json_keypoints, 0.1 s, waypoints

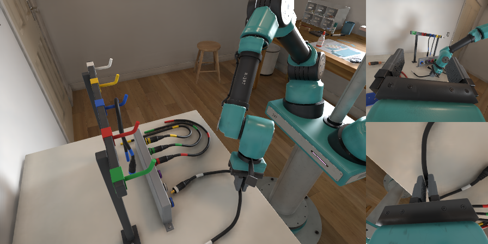R 561 170 70, 21 20 -96, 92 -37 13, 9. L 348 405 339, 85 -46 28, -47 -88 0, 94. Camera 864 480 665, -25 -72 -65, -94 33 1
{"right": {"points": [535.5, 145.0, 184.4, 547.9, 175.0, 67.9, 574.6, 164.2, 71.6]}, "left": {"points": [246.0, 460.2, 306.1, 320.6, 355.2, 339.0, 374.5, 455.7, 339.4]}}

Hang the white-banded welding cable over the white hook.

{"right": {"points": [542.8, 142.7, 202.0, 566.3, 170.6, 87.2, 585.6, 162.6, 91.2]}, "left": {"points": [245.6, 459.8, 307.1, 320.3, 354.9, 339.6, 374.3, 455.3, 339.7]}}
